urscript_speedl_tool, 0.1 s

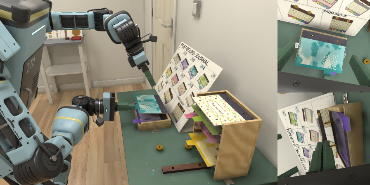R -44 457 753, 98 13 15, -13 99 -1, 1. L 33 345 802, 40 91 6, 15 0 -99, 110. Base. Camera 543, -2 46 89, 100 3 0

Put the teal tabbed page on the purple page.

speedl(in_tool([0.004, 0.055, 0.010, 0.00, 0.00, 0.00]), a=5) # right
rq_move(255) # right
speedl(in_tool([0.000, 0.000, 0.000, 0.00, 0.00, 0.00]), a=5) # left
rq_move(0) # left
set_base([0.000, 0.000, 0.00])
